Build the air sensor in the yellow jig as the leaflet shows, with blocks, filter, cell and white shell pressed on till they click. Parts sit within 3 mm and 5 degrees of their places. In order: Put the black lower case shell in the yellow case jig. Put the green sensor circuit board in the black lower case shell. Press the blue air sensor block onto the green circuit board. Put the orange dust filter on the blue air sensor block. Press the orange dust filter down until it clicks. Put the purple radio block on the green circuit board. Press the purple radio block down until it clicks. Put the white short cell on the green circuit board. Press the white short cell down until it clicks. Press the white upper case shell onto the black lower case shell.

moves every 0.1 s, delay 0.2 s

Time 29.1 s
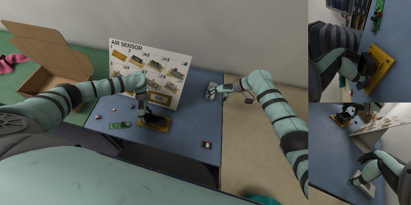C559 R583651346500600500408500539059t513504605i520576606m505576605e600593268 L494660321548586486528500596041t513489604i520436605m505436605e426596312 E516559

L500503499
L500502499
L500502499
L499502499
L499502499
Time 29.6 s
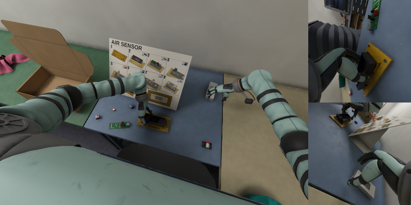C559 R583651346500600500408500539059t513504605i520576606m505576605e600593268 L494662321550586487528499596041t513489604i520436605m505436605e426597311 E516559

L500502499
hold
L500500500
L499500500
hold
